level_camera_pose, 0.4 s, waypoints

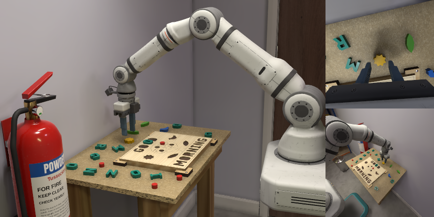R -148 530 1493, 0 100 0, 51 0 86, 43. Base. Camera 579, -1 29 96, 100 3 0
R463632623500600500551500586043 B500500500

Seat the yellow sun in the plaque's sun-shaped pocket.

R463633623500600500550500586043
